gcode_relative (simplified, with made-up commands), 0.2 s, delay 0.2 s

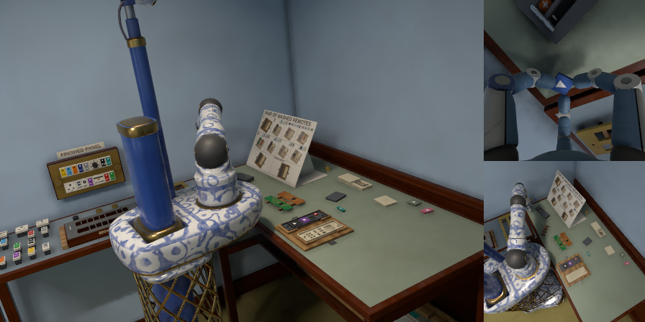R 324 570 24, 1 0 -100, -90 -43 -1, 27, tips 0 -22 132, 19 10 132, -19 11 132. Base. Camera -507 -1152 760, 48 81 -34, 83 -54 -13

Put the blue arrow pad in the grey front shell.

G91 G1 X-0.1 Y-0.8 Z2.5 A0.0 B0.0 C-1.0 S12.4
